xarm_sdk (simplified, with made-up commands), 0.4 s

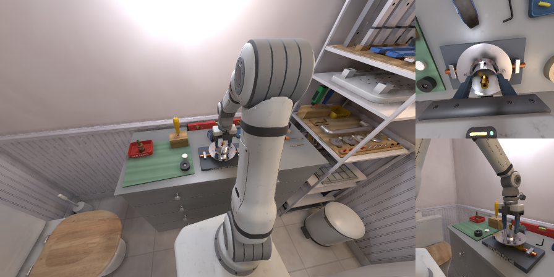R 471 -93 108, 0 0 -100, -12 -99 0, 58. Base. Camera 2 127 664, 68 -20 -70, -28 -96 0
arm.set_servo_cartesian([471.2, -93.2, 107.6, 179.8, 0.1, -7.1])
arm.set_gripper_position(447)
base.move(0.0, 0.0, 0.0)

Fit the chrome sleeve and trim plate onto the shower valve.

arm.set_servo_cartesian([471.5, -93.1, 115.0, 179.9, 0.1, -7.0])
arm.set_gripper_position(373)
base.move(0.1, 0.0, 0.0)
